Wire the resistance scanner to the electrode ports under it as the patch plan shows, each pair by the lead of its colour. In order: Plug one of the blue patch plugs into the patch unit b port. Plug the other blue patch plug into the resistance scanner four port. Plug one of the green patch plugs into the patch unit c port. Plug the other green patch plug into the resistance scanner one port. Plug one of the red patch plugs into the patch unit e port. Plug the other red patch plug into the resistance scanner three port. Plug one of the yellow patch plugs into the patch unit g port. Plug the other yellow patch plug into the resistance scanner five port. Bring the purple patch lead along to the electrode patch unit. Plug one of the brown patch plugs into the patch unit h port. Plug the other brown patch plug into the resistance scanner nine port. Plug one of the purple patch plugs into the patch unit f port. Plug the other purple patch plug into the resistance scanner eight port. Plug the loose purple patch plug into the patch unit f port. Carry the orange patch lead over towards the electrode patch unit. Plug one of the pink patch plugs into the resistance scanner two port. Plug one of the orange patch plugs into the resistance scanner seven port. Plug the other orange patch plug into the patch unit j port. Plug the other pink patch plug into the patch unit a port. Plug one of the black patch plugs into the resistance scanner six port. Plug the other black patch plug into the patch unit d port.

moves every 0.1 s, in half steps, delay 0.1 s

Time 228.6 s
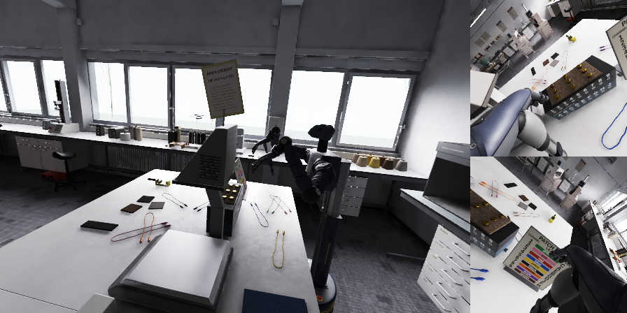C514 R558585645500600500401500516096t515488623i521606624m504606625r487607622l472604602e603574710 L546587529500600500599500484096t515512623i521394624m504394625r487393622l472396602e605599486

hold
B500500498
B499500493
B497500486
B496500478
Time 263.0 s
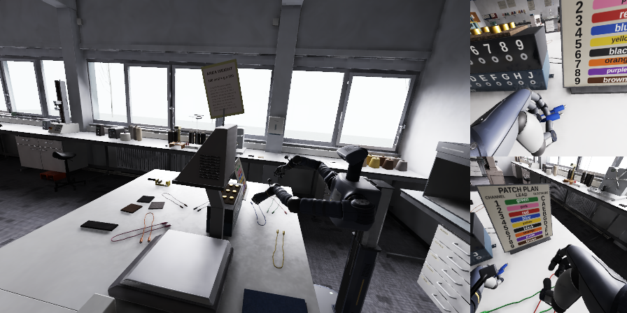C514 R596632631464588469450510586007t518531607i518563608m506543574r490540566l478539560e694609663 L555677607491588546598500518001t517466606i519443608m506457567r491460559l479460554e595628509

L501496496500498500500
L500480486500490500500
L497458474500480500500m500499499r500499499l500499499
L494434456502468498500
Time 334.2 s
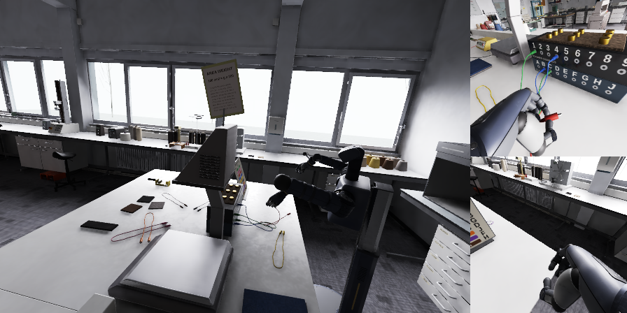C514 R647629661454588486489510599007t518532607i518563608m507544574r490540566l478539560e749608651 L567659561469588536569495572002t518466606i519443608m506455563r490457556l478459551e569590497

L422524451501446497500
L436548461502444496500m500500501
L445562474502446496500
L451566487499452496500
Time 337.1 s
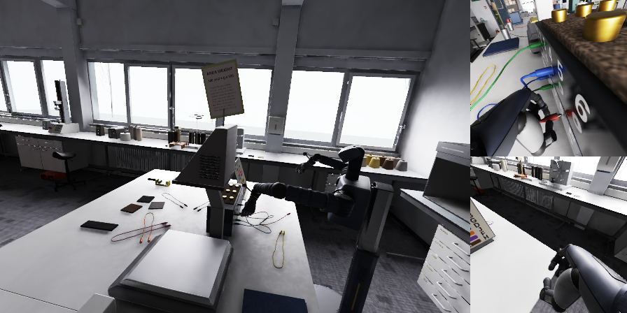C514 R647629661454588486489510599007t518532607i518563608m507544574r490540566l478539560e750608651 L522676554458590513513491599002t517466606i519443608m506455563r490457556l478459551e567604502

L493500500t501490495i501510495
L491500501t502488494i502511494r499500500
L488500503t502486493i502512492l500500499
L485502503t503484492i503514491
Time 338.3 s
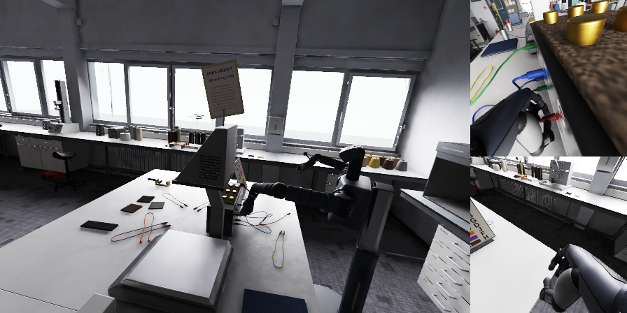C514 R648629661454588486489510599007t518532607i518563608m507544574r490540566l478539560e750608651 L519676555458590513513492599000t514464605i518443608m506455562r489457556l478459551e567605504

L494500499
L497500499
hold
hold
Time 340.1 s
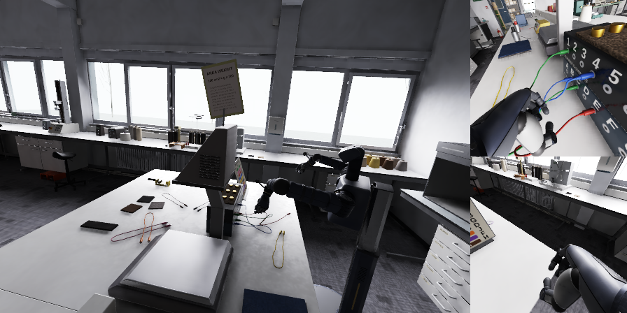C514 R647629661454588486489510599007t518532607i518563608m507544574r490540566l478539560e750608651 L545664549457589514513491599006t517468606i518437608m506457572r490459562l478461556e567593495

L547396491m500500502r500500502l500500502e535408491
L536414493r500500502e532426491
L526438495m500499501r500500502l500500501e527446494
L512468497e518468498
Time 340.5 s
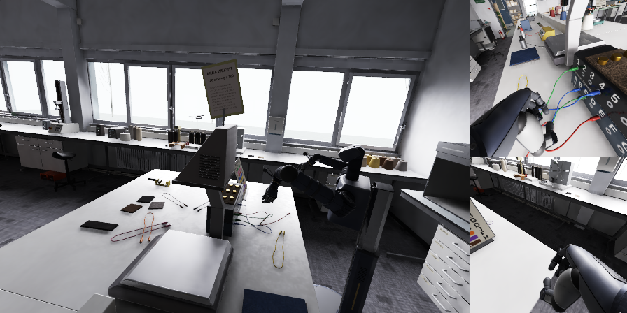C514 R647629661454588486489510599007t518532607i518563608m507544574r490540566l478539560e750608651 L555643547457589514513491599006t517469606i518437608m506457574r490460564l478460558e574574493

Lr500500501
Ll501501500
hold
Ll501501501 B500500501
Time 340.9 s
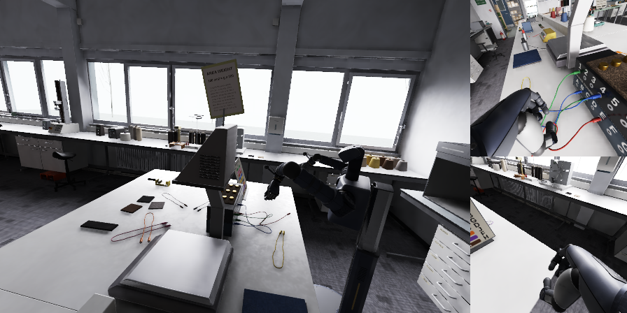C514 R647629661454588486489510599007t518532607i518563608m507544574r490540566l478539560e750608651 L557639547458590513513491599007t517468606i518437608m506456574r490460566l478460559e576570493

B500500510
B500500528
R496500498 B500500545
L497500495 B500500555
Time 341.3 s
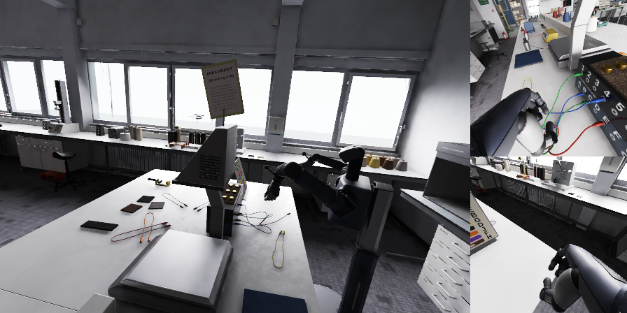C514 R643629659454588484485510598007t518532607i518563608m507544574r490540566l478539560e745608653 L557639543457590511509492599007t517469606i518437608m506456574r490460566l479461560e577570489

B500500554
B500500545
B500500528
hold
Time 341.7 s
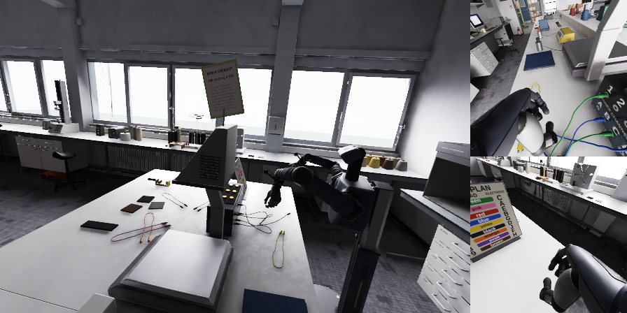C514 R621629649458588478470510595007t518532607i518563608m507544574r490540566l478539560e724607659 L554639520456590505493491599007t517468606i518437608m506456574r490460566l479461560e584570471

R504500505 L502500506
R503500503
hold
hold
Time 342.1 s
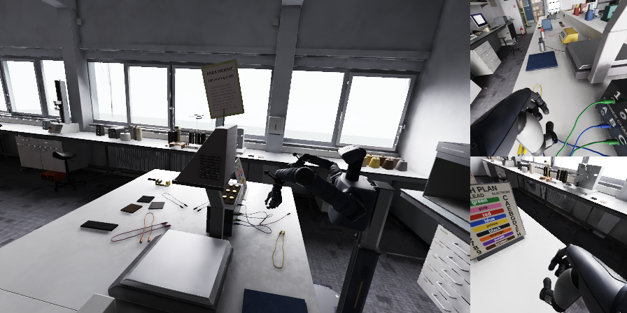C514 R620629648458588477469510594007t518532607i518563608m507544574r490540566l478539560e721608660 L555639519456590504492492599007t517468606i518437608m506456574r490460566l479461560e585570469

L505504502498512501500
L512506508497528503500
L516508513495542504500
L521512515493554505500
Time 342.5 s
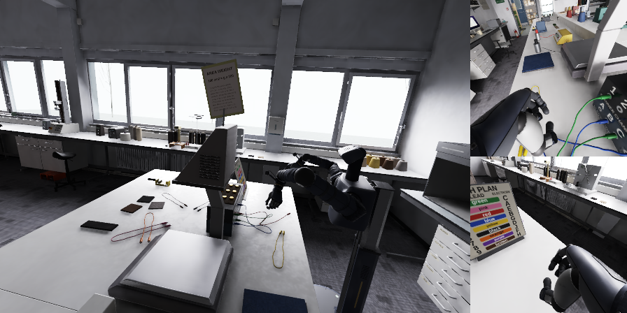C514 R619629648458588477469510595007t518532607i518563608m507544574r490540566l478539560e722608660 L556640519456589506498492600007t517468606i518437608m506456574r490460566l479461560e585570469

L524514518493560505500
L526514522493560505500
L534518532495560504500
L547520542498560501500e504496499
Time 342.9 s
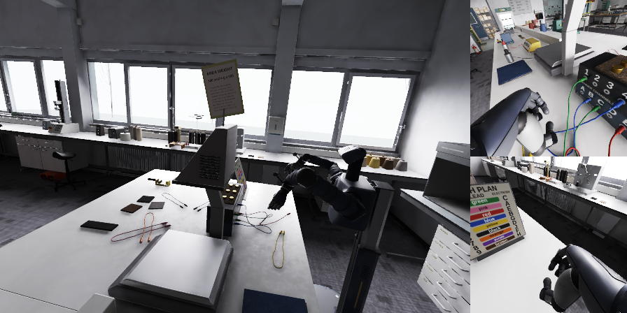C514 R620629648458588477469510594007t518532607i518563608m507544574r490540566l478539560e722608660 L561643524458588522543499590007t517468606i518437608m506456574r490460566l479461560e586570465

L557522551500560500500
L562524559500560500500
L564526563500560500500
L564528563500560500500
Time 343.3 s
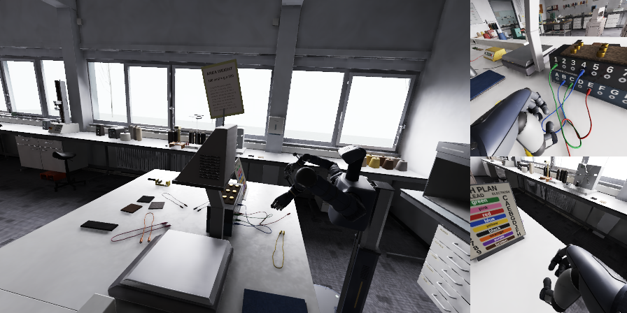C514 R620629648458588477469510595007t518532607i518563608m507544574r490540566l478539560e722608660 L573648536471588537579500562007t517468606i518437608m506456574r490460566l479461560e586570467

L560528569500560500500e491510532
L557526572500560500500e492510533
L559526571502560499500e490514530
L561526566502560499500
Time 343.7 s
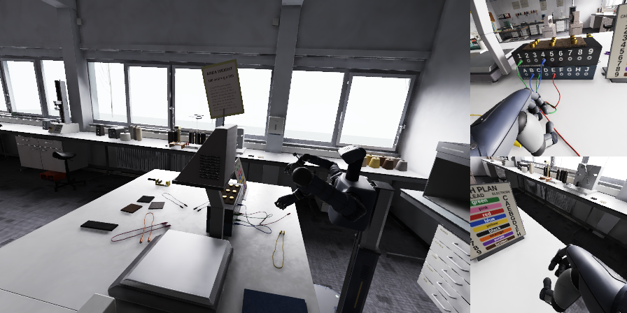C514 R620629648458588477469510595007t518532607i518563608m507544574r490540566l478539560e722608660 L587654551490589545598501521007t517468606i518437608m506456574r490460566l479461560e584572474

L558528554500560500500
L551532542499560498500
L540536531501560497500
L529540525502560499500e478546472
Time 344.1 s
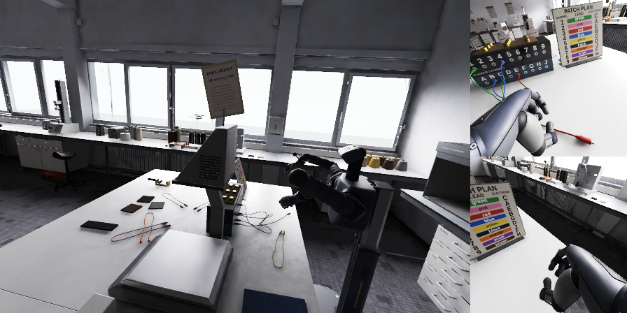C514 R620629648458588477469510595007t518532607i518563608m507544574r490540566l478539560e722608660 L601660563511589545597500475007t517468606i518437608m506456574r490460566l479461560e581577479

L520544524502560499500e475566465
L516542524500558500500e475576465
L509534518500548500500e483562474
L505524513502534499500e490538485
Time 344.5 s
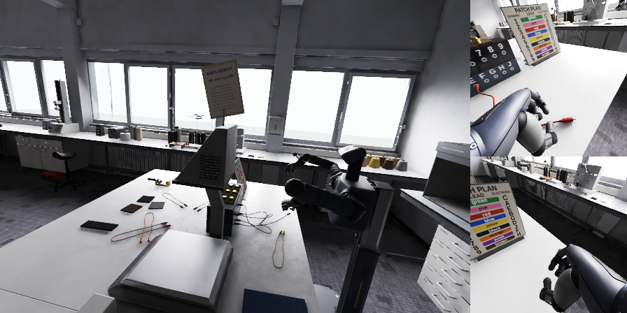C514 R620629648458588477469510595007t518532607i518563608m507544574r490540566l478539560e722608660 L608669568530589535576500435007t517468606i518437608m506456574r490460566l479461560e577589473

L503514507502518499500e495520493
hold
hold
hold
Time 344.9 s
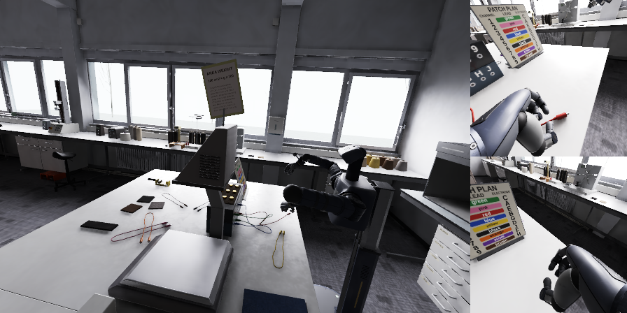C514 R620629648458588477469510595007t518532607i518563608m507544574r490540566l478539560e722608660 L609672570536588530564500423007t517468606i518437608m506456574r490460566l479461560e575594472

hold
hold
L504528526t500503500i500497500e491550521
L510554548500502500500e488578546
L512556540
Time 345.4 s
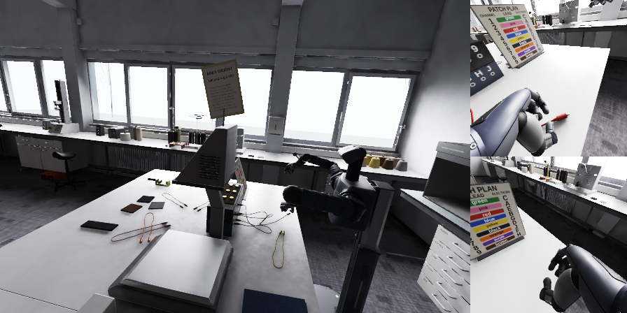C514 R620629648458588477469510595007t518532607i518563608m507544574r490540566l478539560e722608660 L610674572536588531565500424008t517469606i518437608m506456574r490460566l479461560e574598473

L508542520
L508530503
L506520498
L501512497
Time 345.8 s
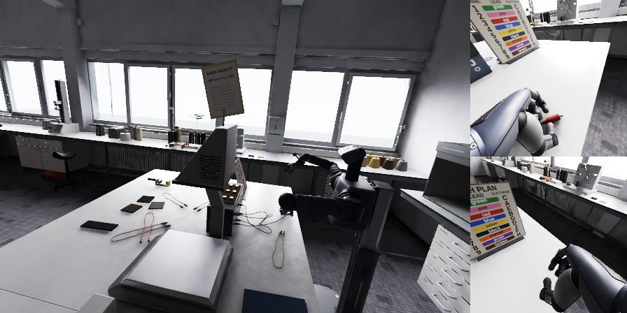C514 R619629648458588477469510594007t518532607i518563608m507544574r490540566l478539560e722608660 L612684578536588530564500423011t517471606i518434608m506456574r490460566l479461560e573610480

L498506501e499512496
L498504501e500512496
Le500506500
hold
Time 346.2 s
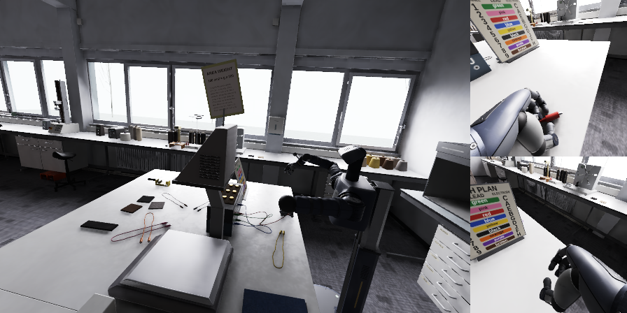C514 R620629648458588477469510595007t518532607i518563608m507544574r490540566l478539560e722608660 L612685578536588530564500423011t518471606i518435608m506456574r490460566l479461560e573612479

Li499500500
Lt500496500i500504500
L500502500t500495500i500505500
L499500498
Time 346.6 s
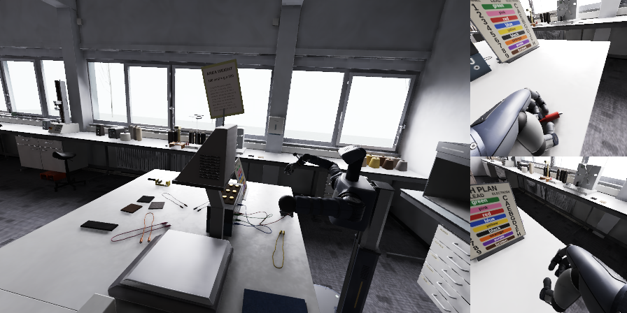C514 R620629648458588477469510595007t518532607i518563608m507544574r490540566l478539560e722608660 L612685578536588530564500423009t518470606i518436608m506456574r490460566l479461560e573612479

Li501505500
Li501505500
Lt500499500i501505500
Lt500501499i500501499
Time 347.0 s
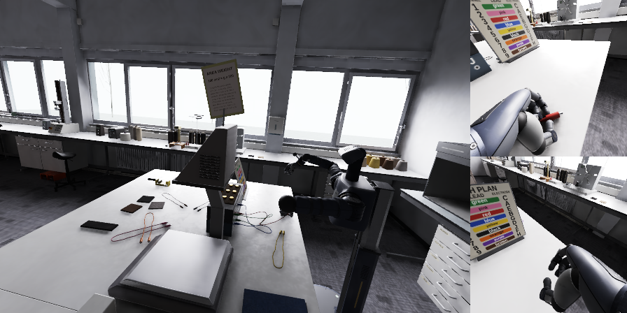C514 R620629648458588477469510595007t518532607i518563608m507544574r490540566l478539560e722608660 L612685578536588530564500423003t518467606i519442608m506456574r490460566l479461560e573612479

Lt500497498i500503497m500500498r500500498l500499498
L500498500t501493496i501506496m500500497r500500497l501500497
L500490500t501495498i501504498m500500497l501500497
L502476499t500497499i500503499m500500497r500500497l501500497
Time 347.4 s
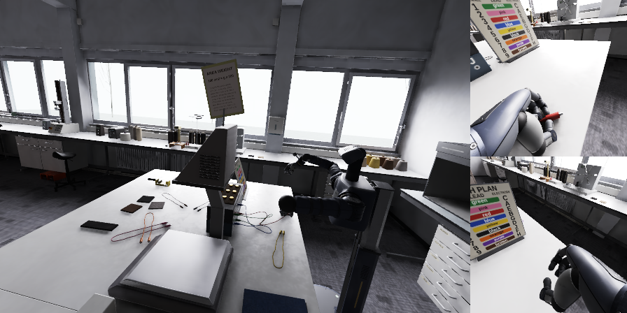C514 R620629648458588477469510595007t518532607i518563608m507544574r490540566l478539560e722608660 L612685578536588530564500423001t518466605i519443607m507456572r490460564l479461558e573612479

L502462499t500498500m500500497r500500497
L500454500m500500497l500500498
L500468500m500500497r500499497l500500498
hold
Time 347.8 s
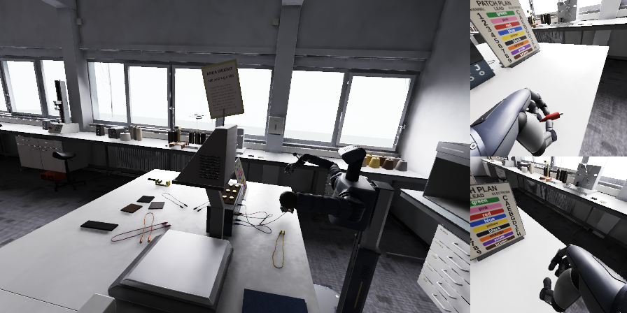C514 R620629648458588477469510595007t518532607i518563608m507544574r490540566l478539560e722608660 L612677578536588530564500423002t518466606i518442607m507456568r490460561l479461555e574606478

Lm500500497r500499497l500499498
hold
L499498498500498500500t500496499i501504499m500500497r500499498
L493486494499488498500m500499498l500499499
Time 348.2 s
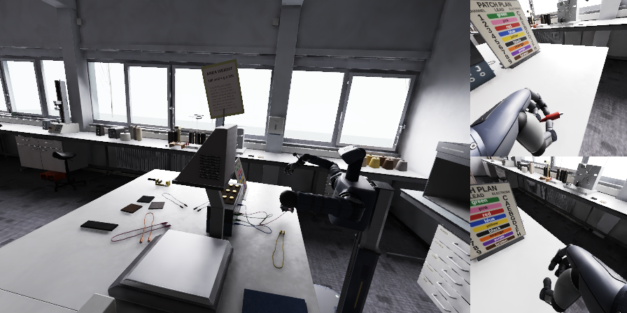C514 R619629648458588477469510595007t518532607i518563608m507544574r490540566l478539560e722608660 L612677577536588530564500423002t518466606i518442607m507456565r490459558l478460553e574604478

L487470488499472498500
L477452481497456497500
L469440476496444495500t501496498i501505498r500499500
L462440470498440494500t501495497i501506497r500499499
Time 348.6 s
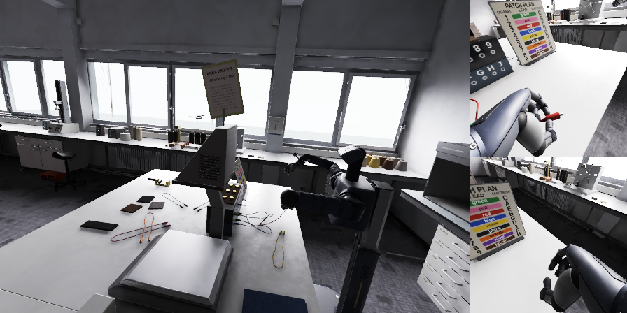C514 R620629648458588477469510594007t518532607i518563608m507544574r490540566l478539560e722608660 L608669575530588537581497441002t518466606i519443608m507455563r490458557l478459552e574602476

L455448462498438494500t501494497i501507497l500499499e504466490
L438462452498438494500t501493497i501507496e506468478
L422478441500438494500t501492496i501508495m500500499
L414488431500438494500t501491496i501509495
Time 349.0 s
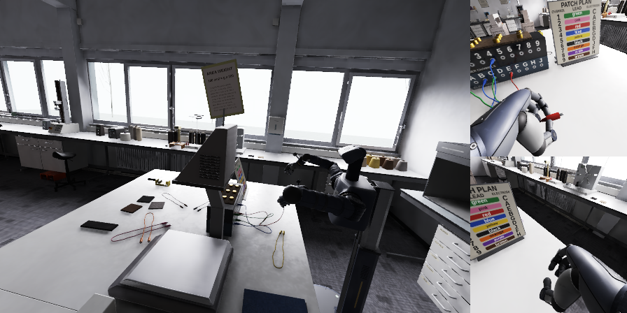C514 R620629648458588477469510594007t518532607i518563608m507544574r490540566l478539560e722608660 L595659566514587546598493484001t518466606i519443608m507455563r490457556l478458551e575596473

L411492428500436494500
L408494427501436493500
L407496429501438493500e508498456
L409496429500438494500t501492496i502507496
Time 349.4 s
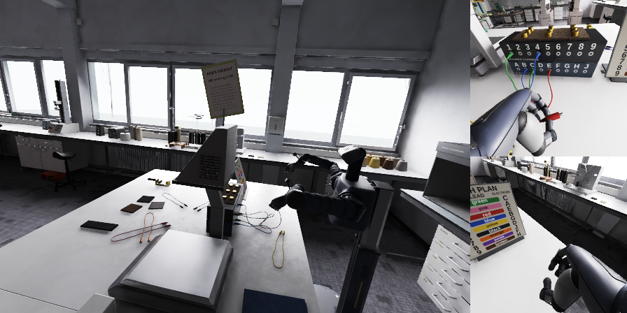C514 R620629648458588477469510594007t518532607i518563608m507544574r490540566l478539560e722608660 L575657551496587550594487530001t518465606i519444608m507455563r490457556l478458551e576596462

L410494430500438494500t501491496i502508496
L415494439500438496500i502508495
L424494449500438496500i501509495
L436492463502438495500t501492496i500508496
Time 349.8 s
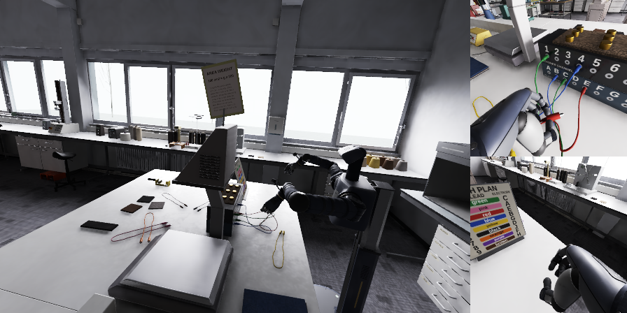C514 R620629648458588477469510595007t518532607i518563608m507544574r490540566l478539560e722608660 L556656536477587544570483569001t518465606i520443608m507455562r490457556l478458551e578596455

L444490477502438495500t501493496i500507496
L440490485502438495500t501494497i501506497
L435490489502444495500t501493497i501507496
L434494496503460497500t501492496
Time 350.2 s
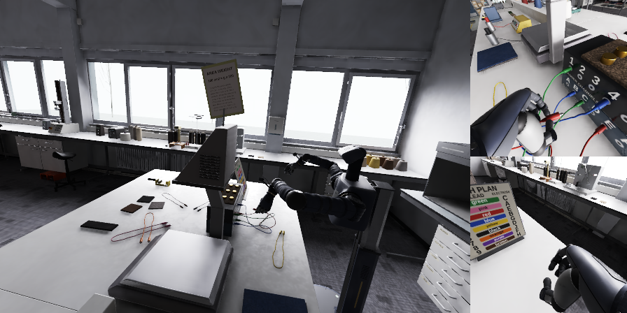C514 R620629648458588477469510595007t518532607i518563608m507544574r490540566l478539560e722608660 L542654531464588532530479593001t518465606i519443608m507455562r490457556l478458551e576597461

L437500504501478497500t501491496i502509495e496496534
L443502508500492500500e497498529
L450500509
L460502507
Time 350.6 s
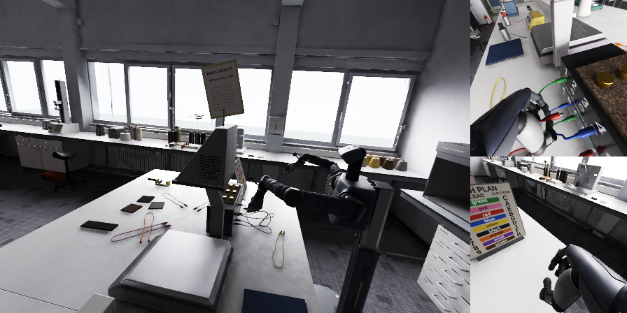C514 R619629648458588477469510595007t518532607i518563608m507544574r490540566l478539560e722608660 L528654531461588527516478596001t518465606i520443608m507455562r490457556l478458551e575597468

L470502506t501492496i500507495
L484500502t501495498i500505497
Lt501496499i500504498
Lm500500501
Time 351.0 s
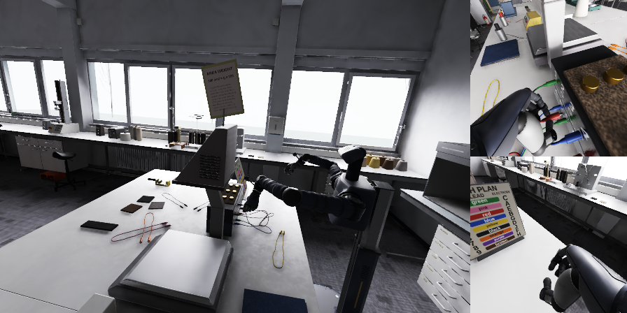C514 R619629648458588477469510595007t518532607i518563608m507544574r490540566l478539560e722608660 L523654533461588527516478596001t518466606i519443608m507455562r490457556l478458551e575598471

Lt500496498
L500500500l501500501
L494500502500498500500
L489498504500496500500
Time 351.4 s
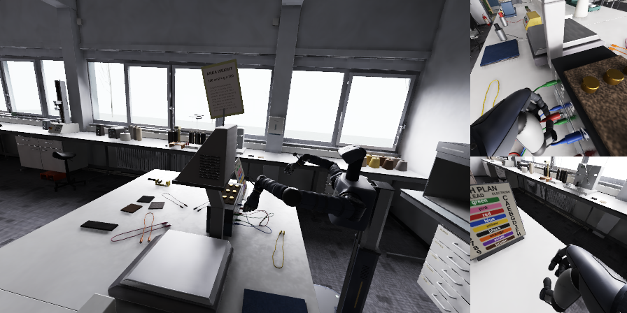C514 R620629648458588477469510595007t518532607i518563608m507544574r490540566l478539560e722608660 L523654532460588527516478596002t518466606i519443608m507455563r490457556l478458551e575598471

L487498505
L489500504
L490500502
L492500501
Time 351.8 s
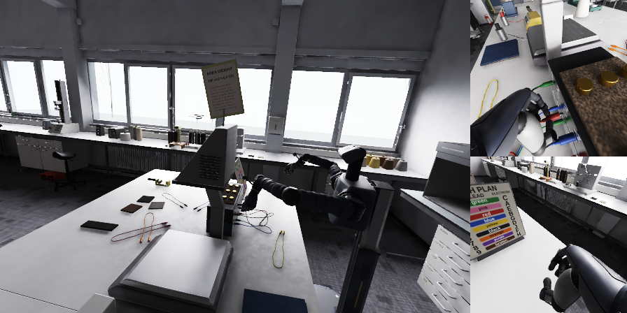C514 R620629648458588477469510595007t518532607i518563608m507544574r490540566l478539560e722608660 L520654534460588526515478596002t518466606i519443608m507455563r490457556l478458552e574598473

hold
hold
hold
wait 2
L497500499
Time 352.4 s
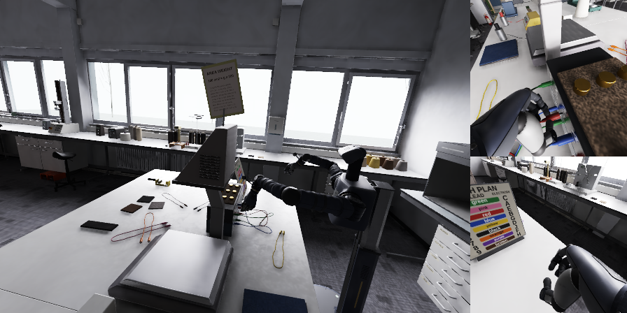C514 R620629648458588477469510595007t518532607i518563608m507544574r490540566l478539560e722608660 L519654534460588526515478596002t518466606i519443608m507455563r490457556l478458552e574598474

hold
hold
L496500500t501495498i501505497r500500501l500501500
L494500500t501492496i501508495
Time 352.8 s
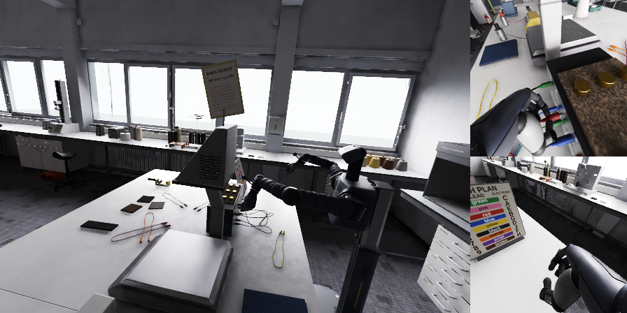C514 R620629648458588477469510595007t518532607i518563608m507544574r490540566l478539560e722608660 L519654534460588526515478596002t518466606i519443608m507455563r490457556l478458552e574598474

L490500502t502489495i502510494
L488502503t502487494i502512493r499500499
L486502501t503485493i503514492l500499499
L484500502t503484491i501516489m500500499
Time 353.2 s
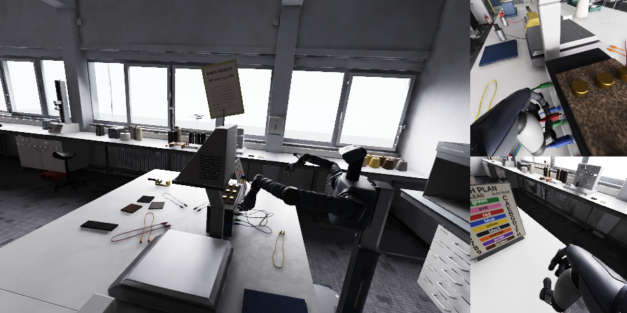C514 R620629648458588477469510595007t518532607i518563608m507544574r490540566l478539560e722608660 L518654533460588526514478596001t517465606i523443609m507455563r490457557l478459552e574599475

L483500507t505482489i499519486
L483502507t506480488i503520486r500499500
L480500504t507480488
L480502504i504519486
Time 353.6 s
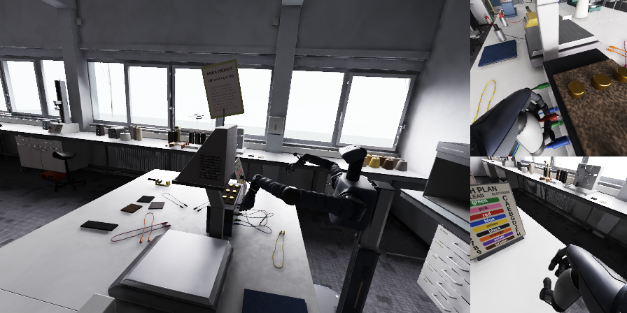C514 R620629648458588477469510595007t518532607i518563608m507544574r490540566l478539560e722608660 L516654534460588526515478596000t515464605i519443608m507455563r490457556l478458551e574599476

L480502504
L484502502
L491500499
L497500499
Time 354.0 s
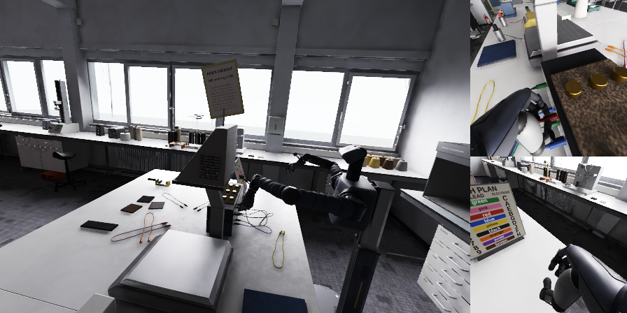C514 R620629648458588477469510595007t518532607i518563608m507544574r490540566l478539560e722608660 L515654534460588526515478596000t515464605i518443608m507455562r490457556l478458551e574599477

hold
hold
hold
L497500499t505485492i503515490
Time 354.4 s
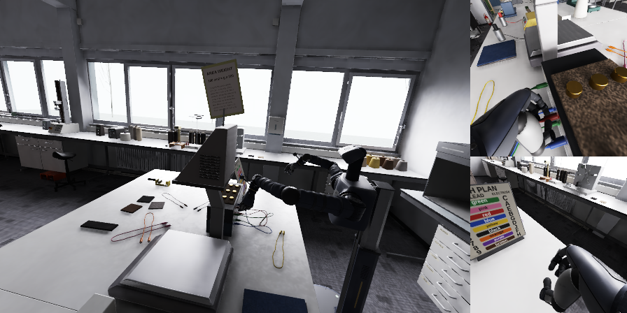C514 R620629648458588477469510595007t518532607i518563608m507544574r490540566l478539560e722608660 L516654534460588526515478596000t516464605i519443608m507455562r490457556l478458551e574599476

Lt502495498i501506497
L497500499t500501500i500499500
L500500500t500502500i500498500
L508498499t500504501i500497500
L522492496t500503500i499497500
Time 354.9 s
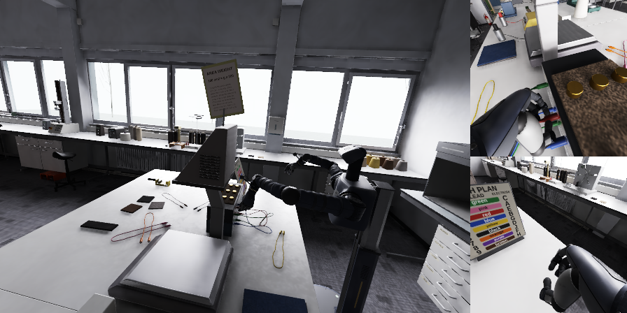C514 R620629648458588477469510595007t518532607i518563608m507544574r490540566l478539560e722608660 L516654534460588526515478596003t516466606i519441608m507455562r490457556l478458551e574599476

L549484489
L578476484i499497500m500501504r500502503l501502502
L594472482t501500500m500501506r500501503l500501503
L599470478496504501500m500500506r500502506l501502506e516452464
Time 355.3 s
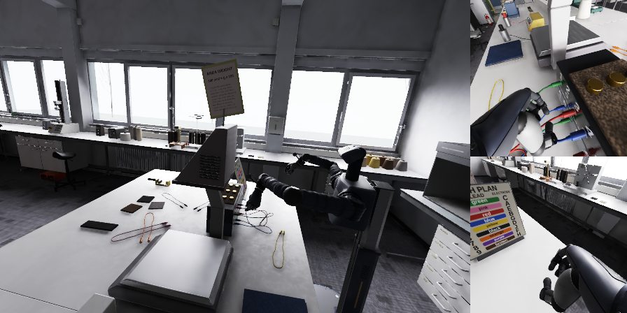C514 R620629648458588477469510594007t518532607i518563608m507544574r490540566l478539560e722608660 L528650532459587527515478596007t516469606i518438608m507456565r490458558l478459552e575596470

L593474467485518506500m500500506l501501504e525424466
L583478454476530510500m500500506e522446459
L563476436478540509500r500500502l500500502e524476430
L539472415483544507500r500500502
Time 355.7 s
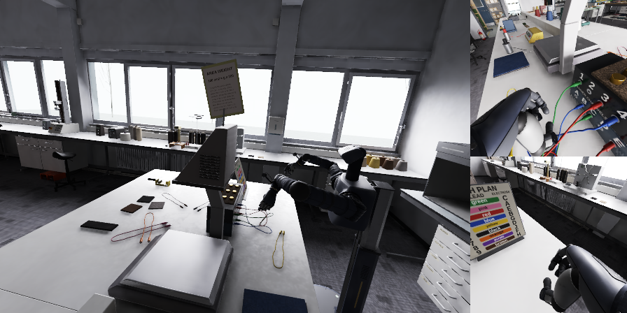C514 R620629648458588477469510594007t518532607i518563608m507544574r490540566l478539560e722608660 L547645523458588523532490594008t517469606i518437608m507456573r490459563l479460557e579585461

L518468400492542501500r500500502l500500502
L505464395499540498500r500500502
L502462396503540497500
L502462398503540497500r500501501l501500501
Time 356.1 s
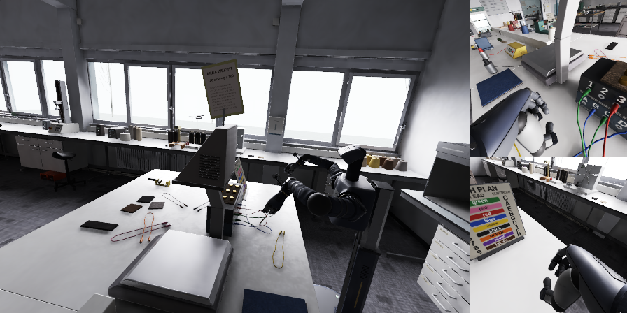C514 R619629648458588477469510594007t518532607i518563608m507544574r490540566l478539560e722608660 L551637502466588532560495580008t517469606i518437608m507456574r490459565l478461559e590586433

L503464406503544497500
L504470419503546497500
L505480442503540497500
L503490464501532497500
